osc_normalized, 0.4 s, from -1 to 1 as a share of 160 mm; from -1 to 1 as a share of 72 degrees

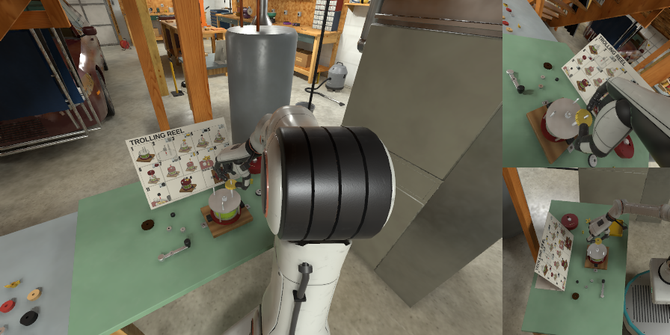R 535 -159 164, 2 1 -100, 92 39 3, 21, tips 24 38 155, 24 95 157, 9 64 89, -15 60 80, -31 59 73. Base. Camera 12 108 722, 64 -43 -63, -56 -83 0

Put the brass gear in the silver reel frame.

[0.001, -0.002, -0.235, 0.000, 0.000, 0.000, 0.92, 0.000, 0.000, 0.000, 0.000, 0.000, 0.000, 0.000, 0.000, 0.000, 0.000, 0.000, 0.000, 0.000, 0.000, 0.000, 0.000, 0.000, 0.000]
